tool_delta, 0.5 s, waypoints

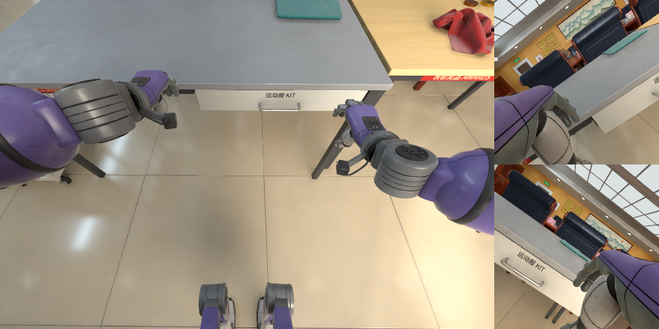R 240 399 339, 0 87 50, 1 -50 87, 60, tips 15 9 125, 21 84 126, 4 84 125, -13 84 121. L -180 339 354, 1 94 34, 0 34 -94, 61, tips 14 -9 124, 21 -84 126, 4 -85 125, -13 -85 121. Base. Head 0 60. Camera 1191, 0 87 50, 100 0 0

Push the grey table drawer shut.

done
